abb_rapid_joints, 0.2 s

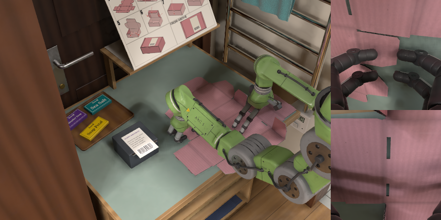R joints -8 0 42 58 43 -123 -39, 524 -133 -4, 1 0 -100, 0 100 0, 126, tips 18 -102 127, 18 103 128, -18 103 128, -18 -103 128. L joints -1 17 33 43 46 -98 -60, 639 119 9, 20 -27 -94, 3 96 -27, 25, tips 18 22 131, 18 -19 130, -18 -19 131, -18 19 131. Torso joints 714. Base. Camera -138 783 1140, 57 -42 -71, -62 -78 -4
T_ROB_R: MoveAbsJ [-8.0,-0.2,42.1,57.6,42.6,-122.6,-39.3], vmax, fine, tool0;
T_ROB_R: g_MoveTo 126.1;
T_ROB_R: Set_thumb [18.0,-101.6,126.7];
T_ROB_R: Set_index [18.4,102.8,128.1];
T_ROB_R: Set_middle [-18.4,103.3,127.7];
T_ROB_R: Set_ring [-18.4,-102.9,128.0];
T_ROB_L: MoveAbsJ [-1.2,17.5,33.4,42.8,45.8,-98.4,-59.6], vmax, fine, tool0;
T_ROB_L: g_MoveTo 25.1;
T_ROB_L: Set_thumb [18.4,21.9,131.3];
T_ROB_L: Set_index [18.4,-19.1,130.5];
T_ROB_L: Set_middle [-18.4,-19.0,130.6];
T_ROB_L: Set_ring [-18.4,19.3,130.7];
Set_torso [714.0];
Set_base [0.0,0.0,0.0];

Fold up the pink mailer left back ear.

T_ROB_R: MoveAbsJ [-7.9,0.3,40.9,56.9,42.1,-121.5,-40.1], vmax, fine, tool0;
T_ROB_R: Set_thumb [17.8,-101.4,126.8];
T_ROB_R: Set_index [18.4,100.8,129.1];
T_ROB_R: Set_middle [-18.4,101.6,128.8];
T_ROB_R: Set_ring [-18.4,-102.1,128.9];
T_ROB_L: MoveAbsJ [2.3,18.1,32.9,41.3,55.3,-98.5,-62.9], vmax, fine, tool0;
T_ROB_L: g_MoveTo 11.3;
T_ROB_L: Set_thumb [18.4,17.9,131.2];
T_ROB_L: Set_index [18.4,-19.4,130.6];
T_ROB_L: Set_middle [-18.4,-19.2,130.7];
T_ROB_L: Set_ring [-18.4,19.2,130.8];
Set_torso [713.2];
Set_base [0.1,-0.2,0.0];
